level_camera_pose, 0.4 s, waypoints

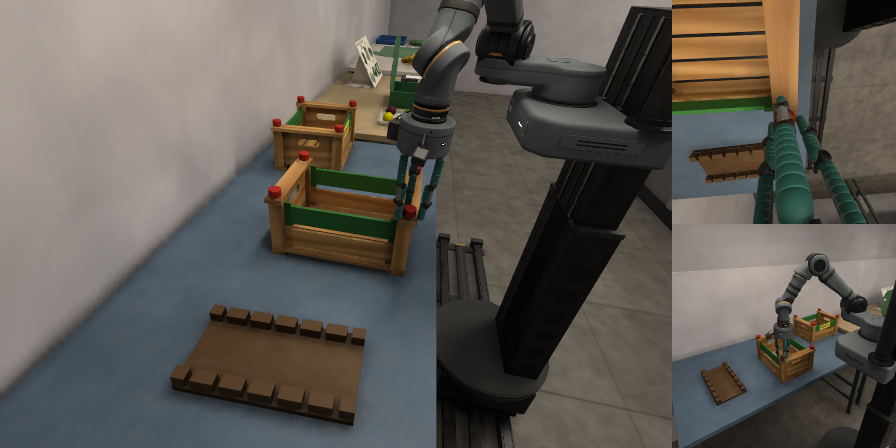R 170 398 645, -2 100 2, 90 1 45, 40. Base. Camera 1361, 2 56 83, 100 -3 0
R542599411498600502590501545040 B500500500

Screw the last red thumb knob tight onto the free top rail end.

R543599411498600501522500598040 B500501500
